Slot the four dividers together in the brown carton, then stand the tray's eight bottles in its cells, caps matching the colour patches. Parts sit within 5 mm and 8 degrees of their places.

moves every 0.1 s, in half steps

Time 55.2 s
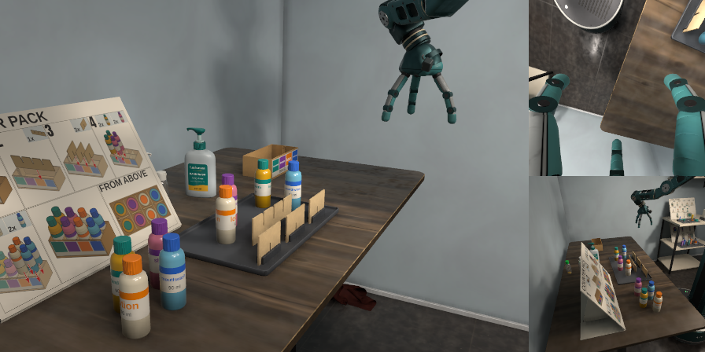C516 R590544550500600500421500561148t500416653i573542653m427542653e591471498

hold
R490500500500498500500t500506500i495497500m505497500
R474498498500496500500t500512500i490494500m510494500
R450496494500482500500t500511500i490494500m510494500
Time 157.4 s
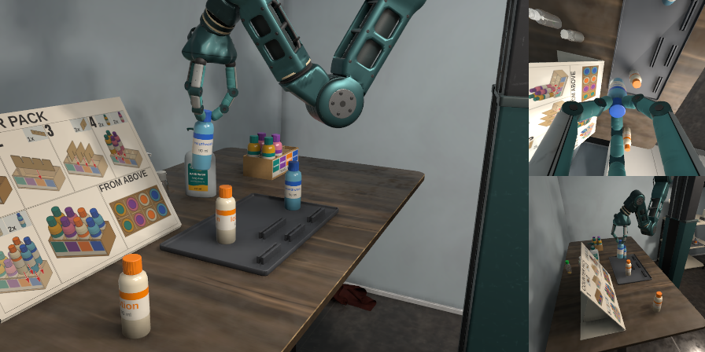C516 R473535491490599499569506428019t500484652i515509652m483510652e532528485

R527500606503506503500
R527498606504506501500
R525498607504508501500
R523500607504508501500
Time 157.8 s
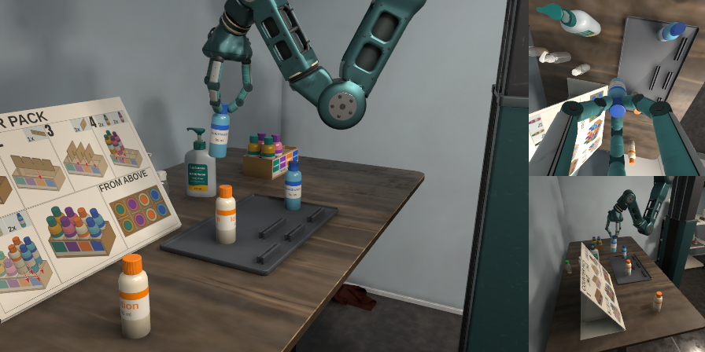C516 R479535514488599501565509424019t500484652i515509652m483510652e537531496

R522500609504508499500
R521498608504510499500
R516500609504510499500
R514500609502510499500
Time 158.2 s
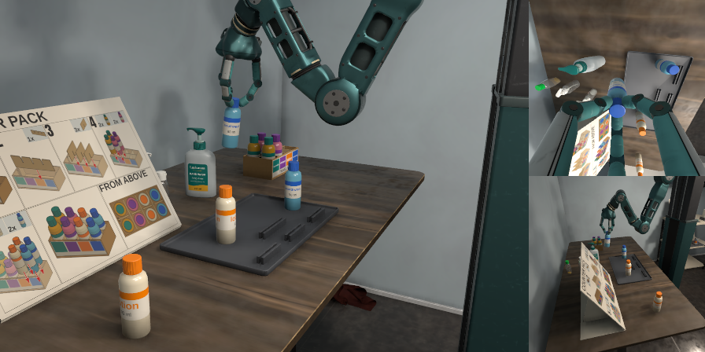C516 R483535535489599504560510421019t500484652i515509652m483510652e538531506

R514498609502510499500
R512498608502510499500
R510500610502510499500
R510500610500512498500
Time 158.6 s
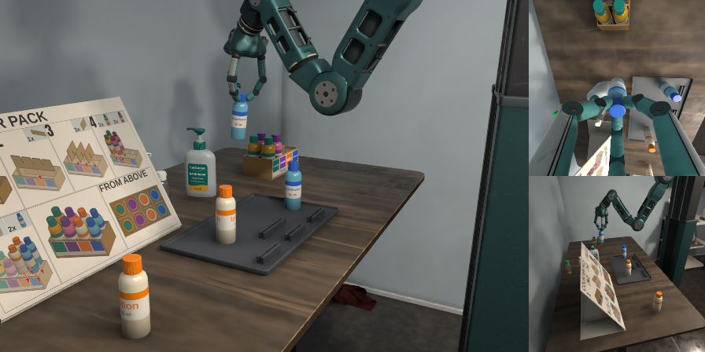C516 R486535563492600505553509416019t500484652i515509652m483510652e537528517

R512498610500512498500
R514498609501512496500
R514498609499512496500
R516498609499514498500
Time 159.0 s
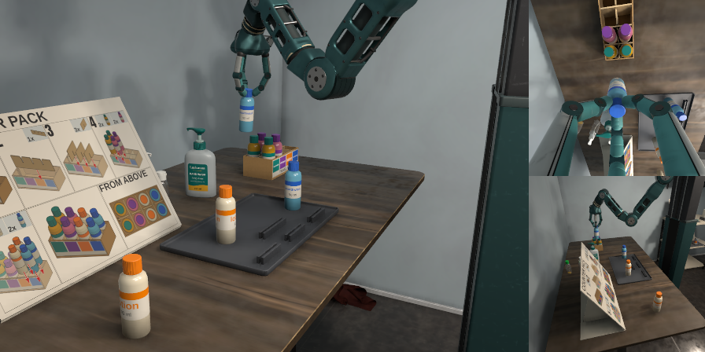C516 R490535587495600504546506411019t500484652i515509652m483510652e535522530

R519498608499514498500
R525498607499516498500
R529498606499516498500
R534500603499516498500
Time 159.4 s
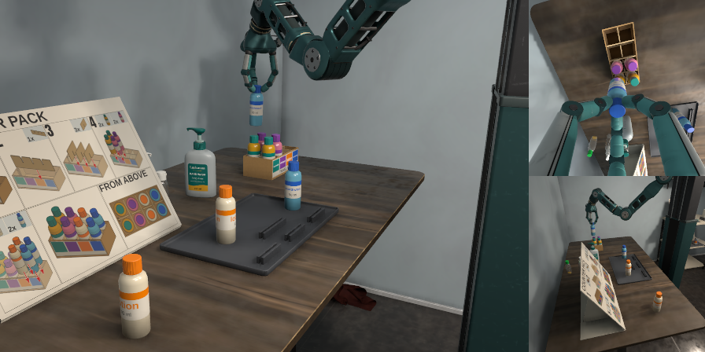C516 R496535610498600502535503406019t500484652i515509652m483510652e535513544

R538502602499516498500
R544514595496516499500
R547530586496514499500
R541552566499512498500
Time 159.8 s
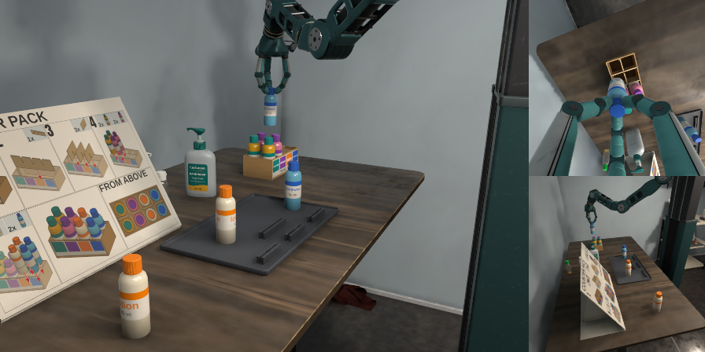C516 R506540630499600499524499403019t500484652i515509652m483510652e538502557

R529568542500508498500
R514564520502504500500
R504546507
R500526500
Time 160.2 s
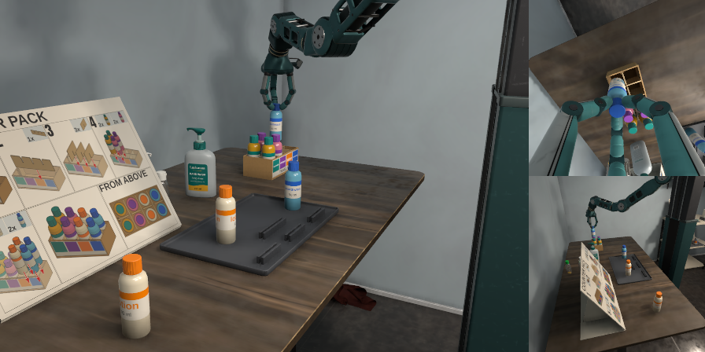C516 R509552635499600499522499402019t500484652i515509652m483510652e541500559

hold
hold
hold
hold
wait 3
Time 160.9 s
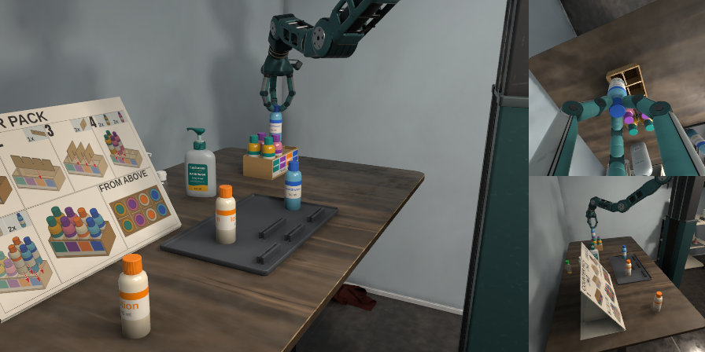C516 R509552635499600499522499402019t500484652i515509652m483510652e541501558

R498508500
R499520498500500498500
R499526498
R498528500
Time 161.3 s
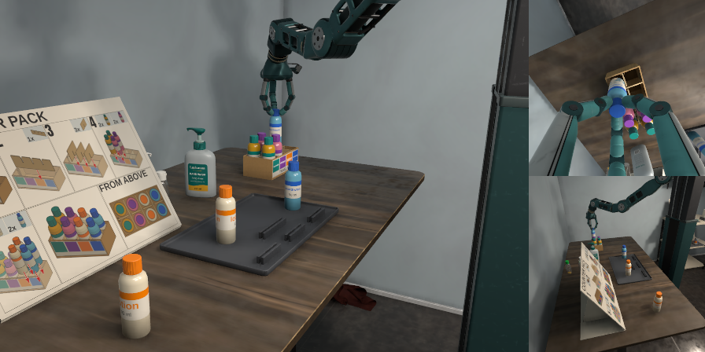C516 R509556634500600499522499402019t500484652i515509652m483510652e541501558

R500542500
R500554500
R502552500
R500540500t500508496i489494494m510494495
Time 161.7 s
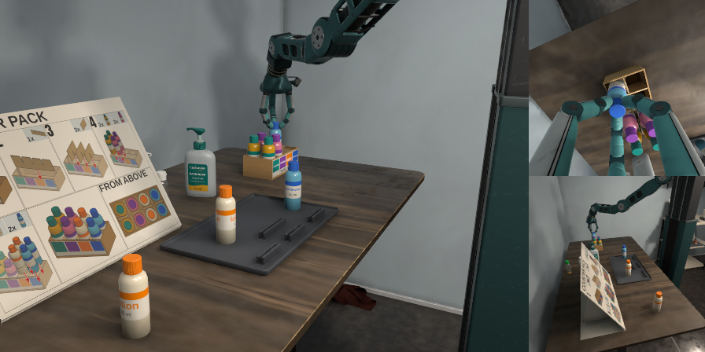C516 R509566635500600499522499402019t500484652i515509652m483510652e540500559

R500524500t500503499i496498499m503498499
Rt500499500i501500500m499500500
R500500500t500499500i501501500m499501500
Rt500498500i501501500m499501500
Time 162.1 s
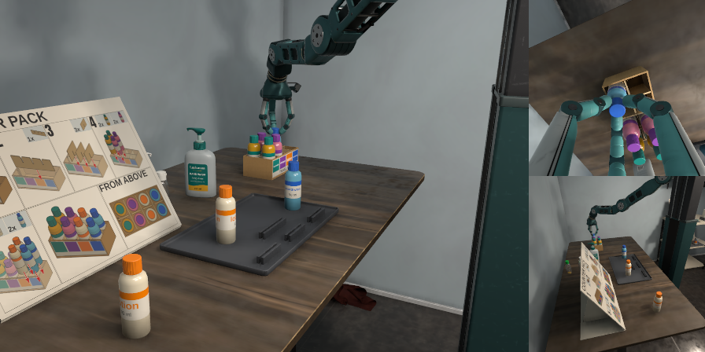C516 R509570635500600499522499402023t500482653i517510653m482511653e540500559

Rt500498499i502501499m498501499
Rt500494500i505503500m496503500
hold
Rt500496500i503502500m498501500
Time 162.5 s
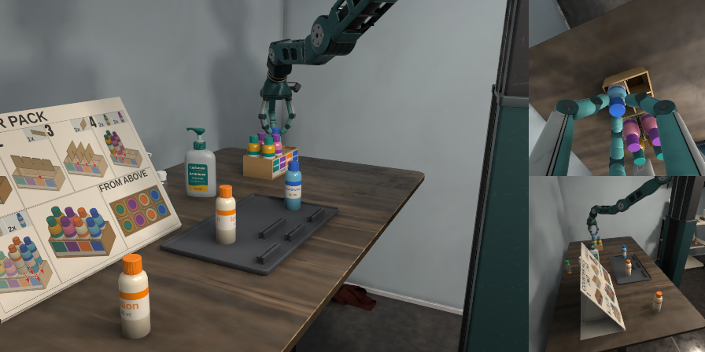C516 R509569635500600499522499402031t500477653i520512653m478513652e540500559

R500494498
R500478498
R500464492t500497500i502501500m498501500
R502458474
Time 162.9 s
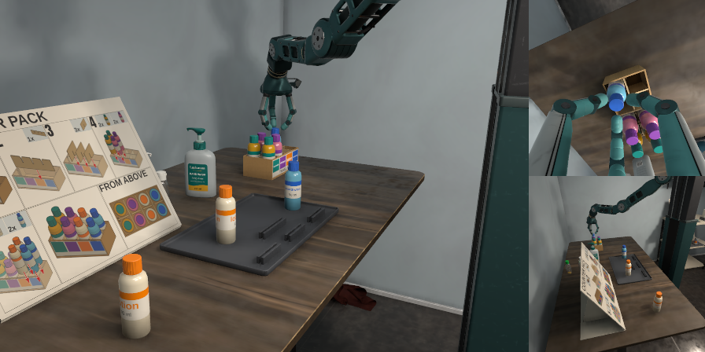C516 R509565634500600499522499402034t500475652i522512653m478513652e541502558

R505464448i502501500
R508474418
R509484397500498500500
R511494389
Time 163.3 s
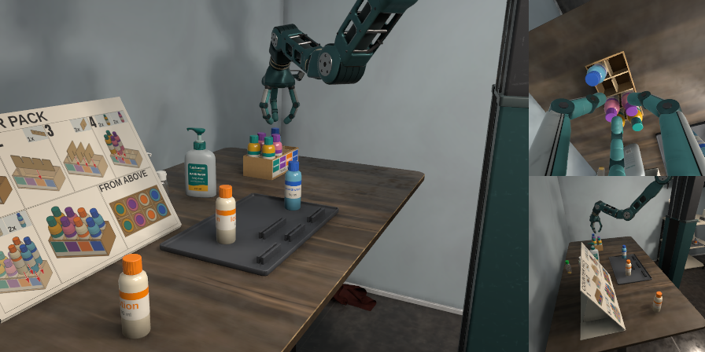C516 R510559618500600500522500402038t500473652i523513653m476514652e544517544

R509500389498498500500
R509502389
R509502391498498500500
R509502391
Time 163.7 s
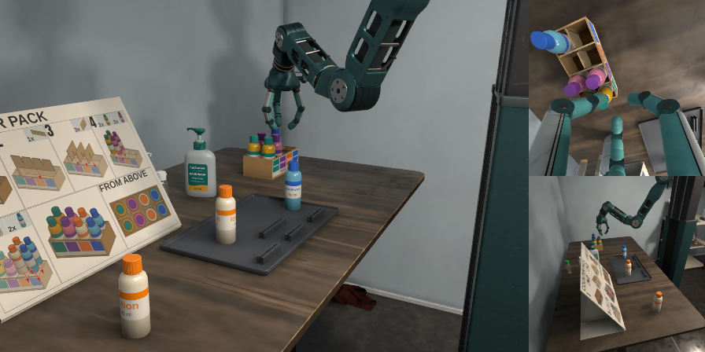C516 R512559594499600501523501403038t500473652i523514653m476514652e550529526

R509502389499498498500
R511502389499496498500
R511502389
R509502389498498500500
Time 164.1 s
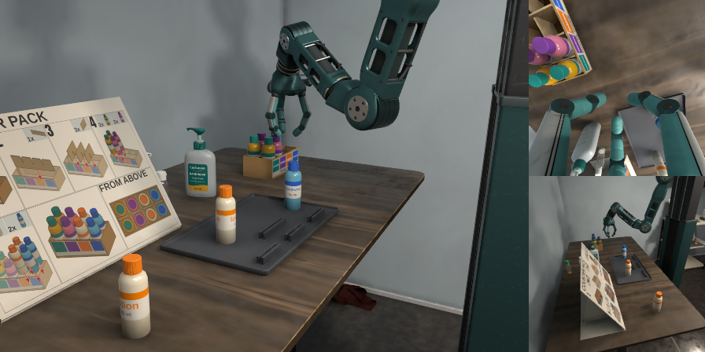C516 R514559570500600501526501403038t500473652i523514653m476514652e557535510

R509502391498498500500
R509502391
R508502393498498500500
R509502397
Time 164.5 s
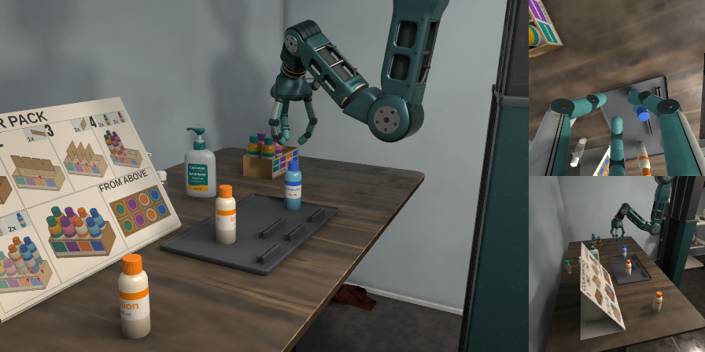C516 R516559546500600501527501404038t500473652i523514653m476514652e566538498

R508500409498498500500
R504500433
R502502457
R500502482
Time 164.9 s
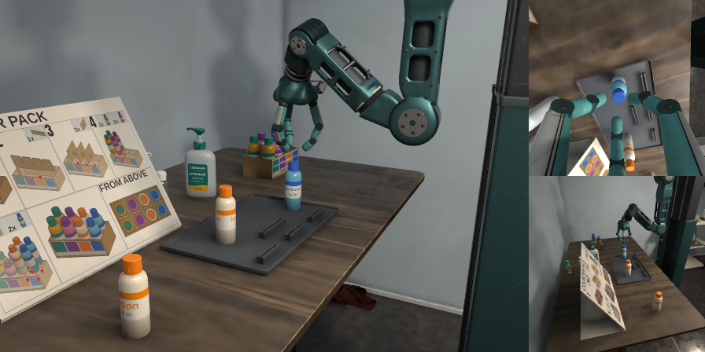C516 R517559530500600501528501404038t500473652i523514653m476514652e573538494

hold
hold
hold
R500510500
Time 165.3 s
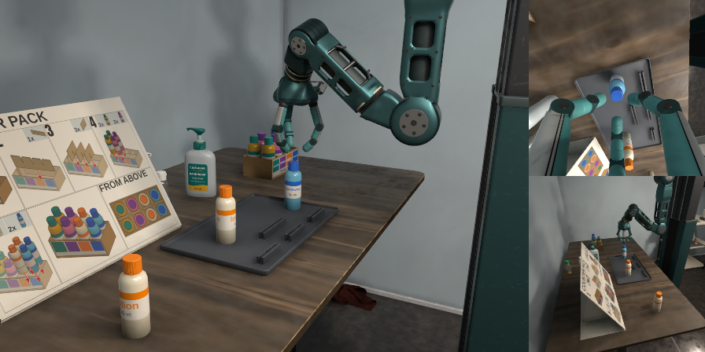C516 R517559530500600500528500404038t500473652i523514653m476514652e573538494

R500522500
R500534500
R500542500t500503500i497498500m502499500
R500538500t500505500i495497500m504498500
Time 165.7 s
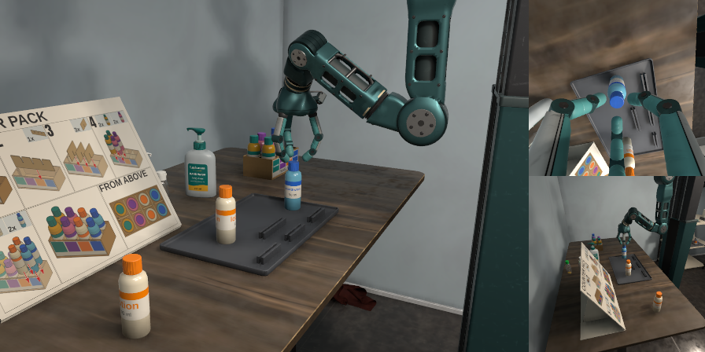C516 R517565530500600500528500404038t500473652i523514653m476514652e577538492

R500526500t500505500
R500514500t500505500i495497500m504498500
R500506500t500505500i495497500m504498500
Rt500505500i495497500m504498500
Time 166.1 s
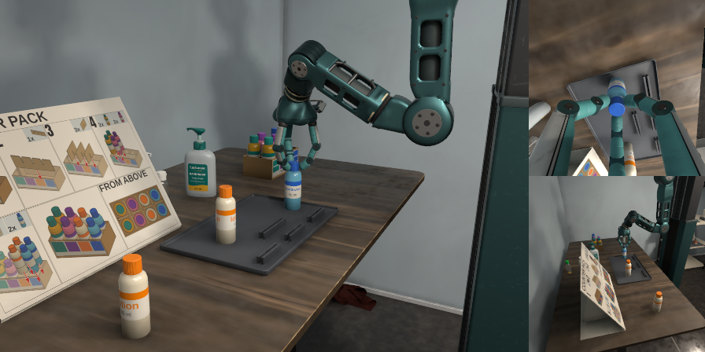C516 R517570530500600500528500404025t500480652i517510653m481511652e579538491

Rt500505500i495497500m504498500
Rt500499500i500500499m504498500
Rt500503499i495497498m503498499
R500498502t500507497i490494495m508496496
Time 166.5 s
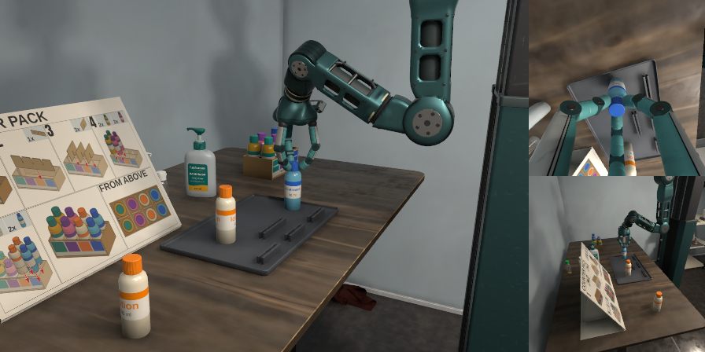C516 R517570530500600500528500404022t500481653i516509653m483510653e579538491

R500488508t500510496i488493494m509495495
R500472518
R500458541500502500500
R501450564500504500500m509495495
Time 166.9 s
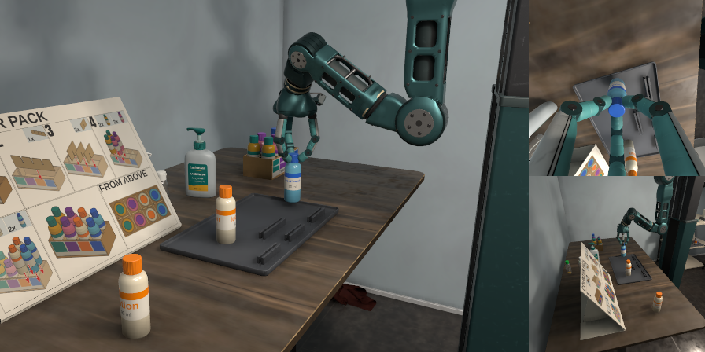C516 R517566533500600500528500404020t500482653i515509653m484509652e575538493

R501448581500506500500t500510495i488493493m511494494
R501450589500508500500t500511495i486492493m512493494
R502456593500510500500i486491492m512493493
R502460593500510498500t500511495
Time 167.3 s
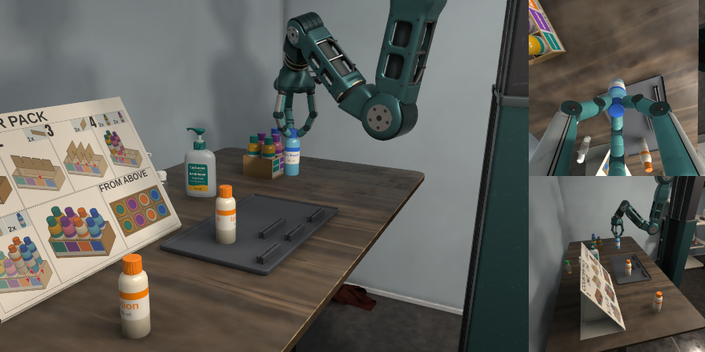C516 R518554553500600499521499402019t500482652i515509653m484509652e561537503

R501462595500508498500
R501466595502508500500m512493494
R501468597502508500500
R501472597502508500500
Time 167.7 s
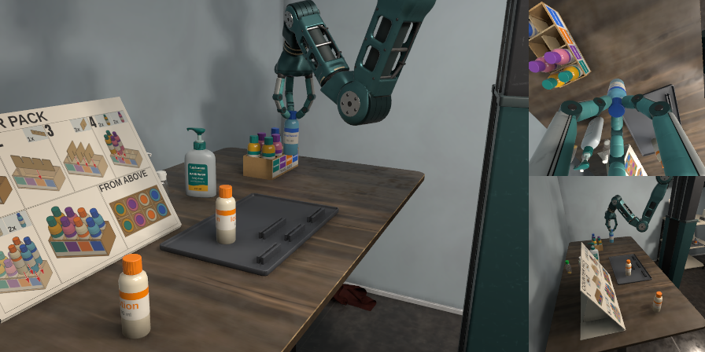C516 R518546575500600499515499401019t500482652i515509653m484509652e551532519

R502474599502510500500
R500476599500510500500
R500478601500508500500
R502482599502508500500
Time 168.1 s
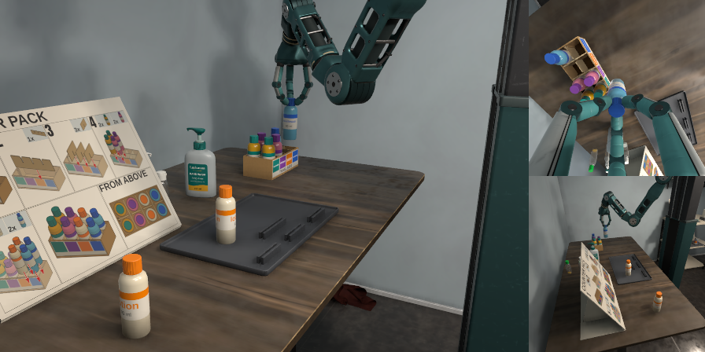C516 R518542594500600499509499400019t500482652i515509653m484509652e546524535

R502486599502508500500
R500488599502508500500
R499492595502508500500
R501494589502508500500
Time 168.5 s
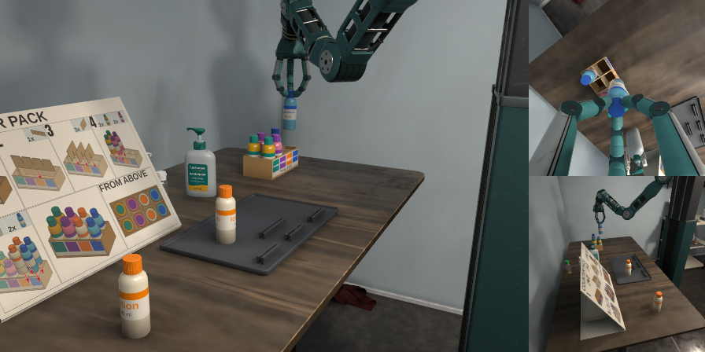C516 R519539616500600498503498400019t500482652i515508653m484509652e544512550

R500496568
R500498543
R498500518
R499500504
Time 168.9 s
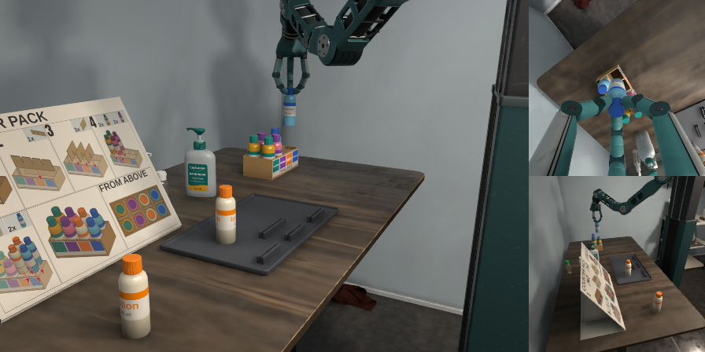C516 R519539629500600498500498400019t500482652i515508653m484509652e544505556

hold
R500498498502500500500
hold
R500500500
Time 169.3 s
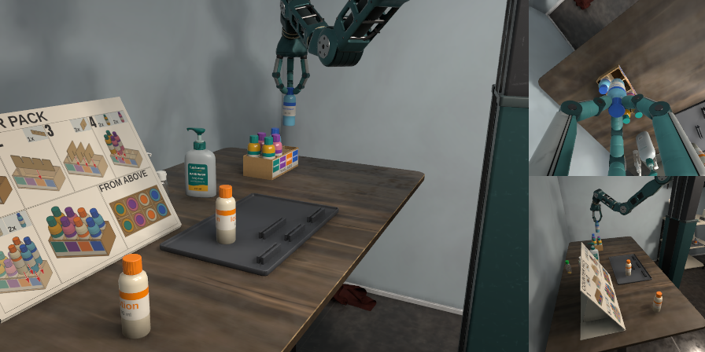C516 R519538629500600500500500400019t500482652i515508653m484509652e544506556

R498504500
R498516500502500499500
R499532498503500495500
R499554498503500497500
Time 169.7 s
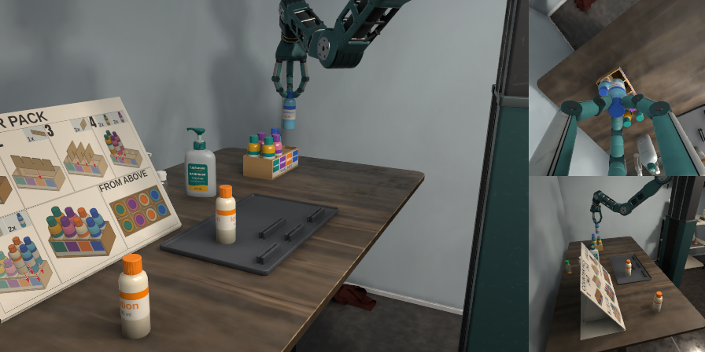C516 R519542629502600501500501400019t500482652i515508653m484509652e544507554

R498566500502500499500
R500558500
R500542500
R500530500
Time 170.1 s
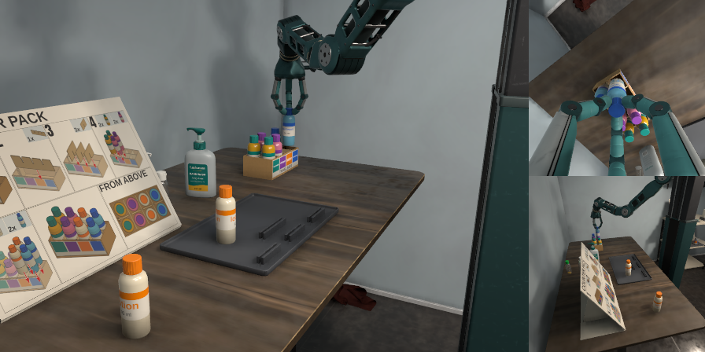C516 R519555629502600502500502400019t500482652i515508653m484509652e544510552

R500530498
R500542498
R500556500
R500552500
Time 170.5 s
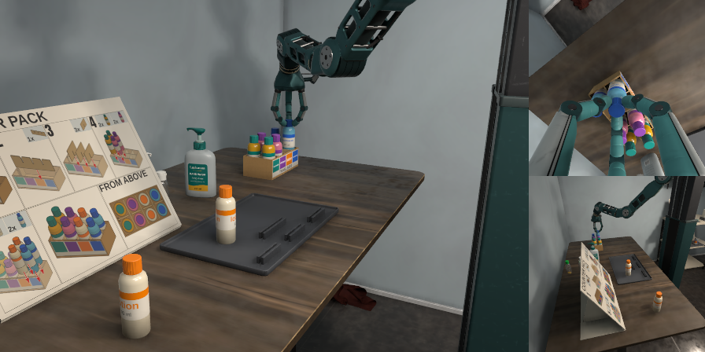C516 R519564629502600502500502400019t500482652i515508653m484509652e545512551

R500540500t500509496i490493495m509494496
R500522500t500503499i496498499m503498499
Rt500499500i501500500m499500500
Rt500499500
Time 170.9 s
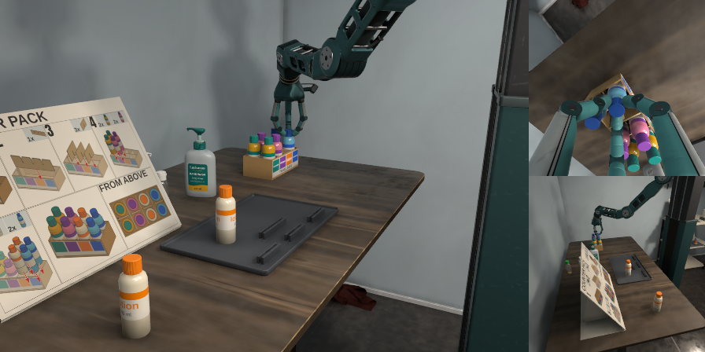C516 R519570629502600502500502400022t500481653i516509653m482510652e545512550

Rt500498499i501501499m499501499
R500500500t500498499i502501499m498501499
Rt500495500i506503500m495503500
Ri505503500
Rm498501501
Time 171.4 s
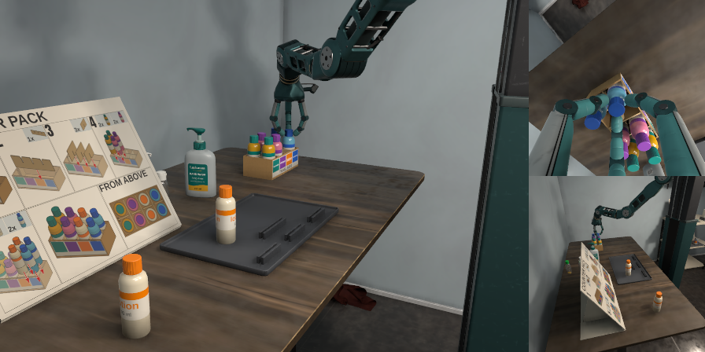C516 R519570629502600502500502400029t500477652i519511653m479512652e545512550

R500494500
R500478500
R498466491t500497500i502501500m498501500
R492462473
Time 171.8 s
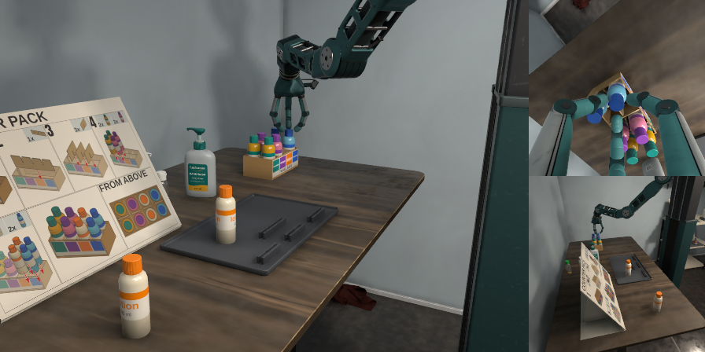C516 R519567629502600502500502400033t500475653i522513652m478513652e545512550

R486468449500498500500
R480478423500494500500
R475488403498488500500
R474494397498484500500
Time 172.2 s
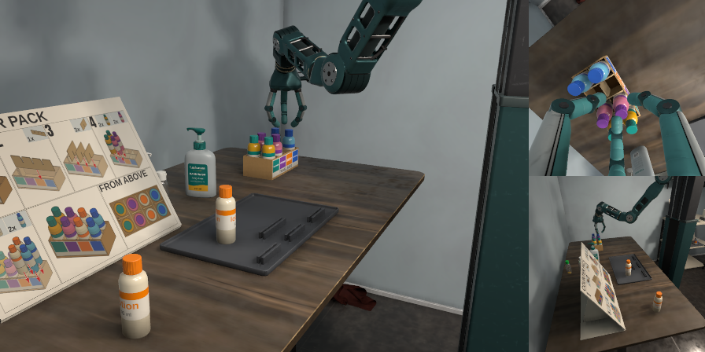C516 R515561616502600503504503400038t500473653i523513653m476514652e546521539

R473498394498480500500
R473502394498478500500
R472502396498478500500
R471502394498476500500
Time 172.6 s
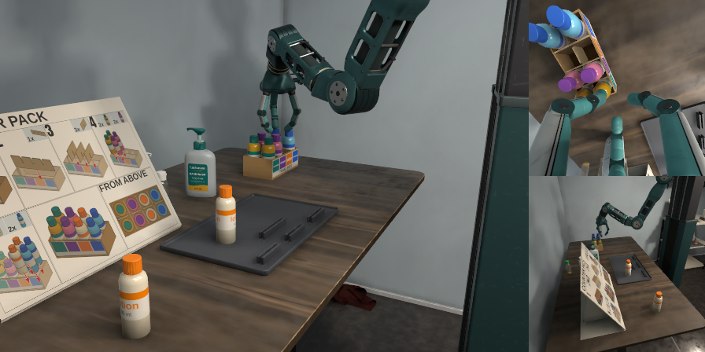C516 R508560590502600503521502402038t500473653i523514653m476514652e548530524

R470500396498476501500
R472500396498478501500
R474502397498478500500
R472502396498478500500
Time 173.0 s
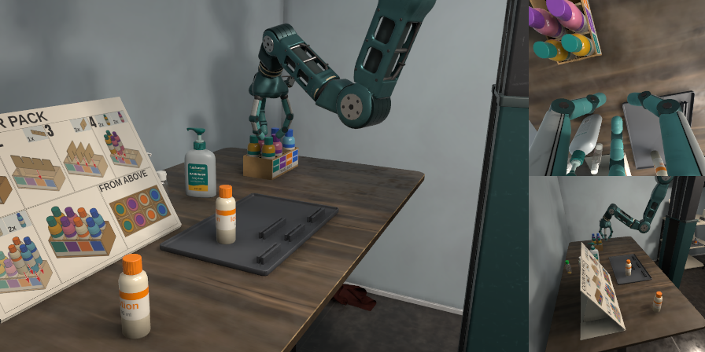C516 R502560567501600503537502407038t500473653i523514653m476514652e552534511

R472500396498478500500
R472500396498478500500
R472502396498476501500
R473502394498476501500
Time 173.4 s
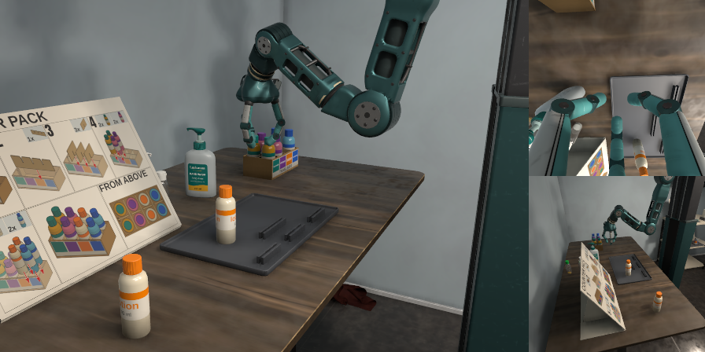C516 R496560544500600503553502415038t500473653i523514653m476514652e556536502

R472500396498478500500
R472500396498478500500
R472500398498478500500
R472500396498478500500
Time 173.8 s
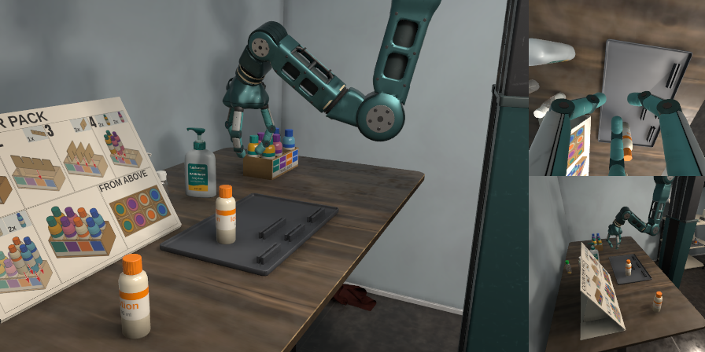C516 R490560524500600503565502424038t500473653i523514653m476514652e557537497

R472500396498478501500
R472500396498478501500
R472500396498478500500
R472500396498476500500
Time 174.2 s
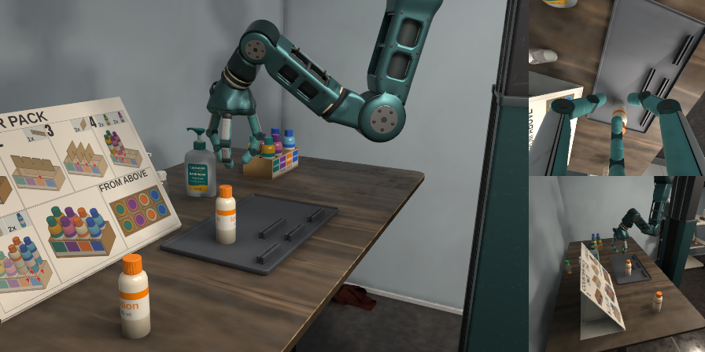C516 R483560498500600502578502438038t500473653i523514653m476514652e554536492

R472500396498476500500
R472500396496478499500
R472500396498478500500
R472500398498478501500
